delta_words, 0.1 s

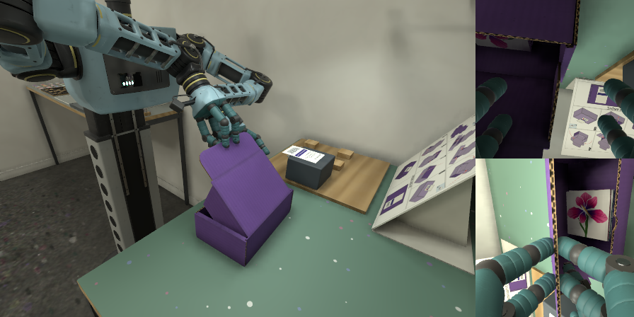R -15 214 504, 52 75 -42, -58 67 47, 0, tips 18 -6 130, 19 7 130, -19 9 130, -19 -5 131. L 48 291 568, 63 60 -49, 55 11 83, 80, tips 18 49 131, 19 -48 131, -19 -48 131, -19 48 131. Base. Camera 416, 1 45 89, 100 -3 0

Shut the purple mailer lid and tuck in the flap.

R right 0 tipaway 0 open 1t500512494i500480488m500480489r500520487 L right 11 up 6 away 41 ccw 4 tipleft 3 open 1i500500501m500500500r500500500 B500500500
